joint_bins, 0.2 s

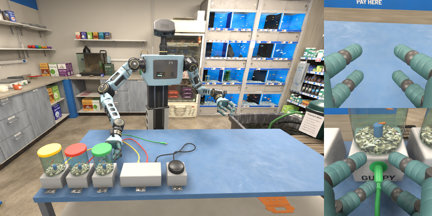R joints 13 53 -43 81 140 31 18, 588 -441 918, 91 -26 -34, -27 -96 0, 24, tips 19 -20 131, 19 20 131, -19 10 127, -19 -9 127. L joints -26 28 13 125 42 -30 79, 494 309 1044, 93 -20 -32, -21 -98 0, 36, tips 19 26 131, 19 -26 131, -19 -26 131, -19 26 131. Torso joints 821. Base. Camera 1227 -386 1411, -89 29 -35, 30 95 1

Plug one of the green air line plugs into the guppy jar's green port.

119 134 130 140 128 135 130 54 128 128 128 128 128 128 128 128 128 128 128 128 125 128 130 130 129 129 128 81 128 128 128 128 128 128 128 128 128 128 128 128 128 129 128 128
